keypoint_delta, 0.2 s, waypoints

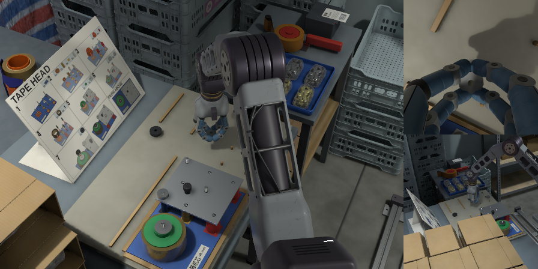R 23 1094 1060, 0 100 1, 99 0 14, 0, tips 19 -6 146, 18 7 146, -18 7 146, -18 -6 145. Base. Camera 1169, 0 72 69, 100 0 0

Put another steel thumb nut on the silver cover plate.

R499481488503500490497500506t499508497i500487494m500490495r500511495 B500500500
